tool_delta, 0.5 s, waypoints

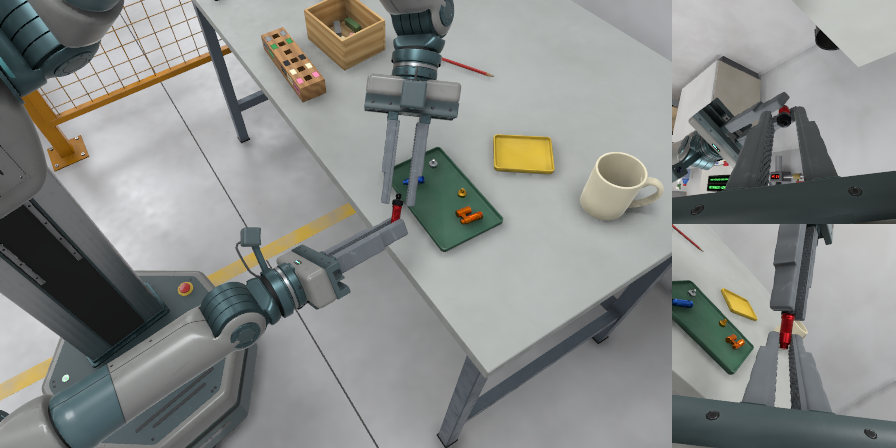R 33 620 417, 84 9 54, 47 -63 -62, 12. L 42 590 453, -17 64 -75, 99 11 -13, 24. Camera 771, -7 82 57, 100 8 0

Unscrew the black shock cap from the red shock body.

R500500500500500500488 L500500500500501545476
